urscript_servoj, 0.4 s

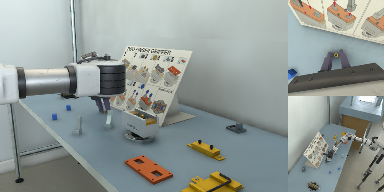R joints 0 88 -90 90 72 -75 50, 689 457 816, 27 26 -93, 69 -72 -1, 24. Torso joints 554. Base. Camera 433 -623 1141, 36 90 -24, 93 -37 0
servoj([-0.0084, 1.5404, -1.5695, 1.5776, 1.2545, -1.3115, 0.8642])
rq_move(198)
set_torso([0.554])
set_base([0.000, 0.000, 0.0000])

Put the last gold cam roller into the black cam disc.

servoj([-0.0097, 1.5400, -1.5691, 1.5761, 1.2544, -1.3118, 0.8640])
rq_move(254)
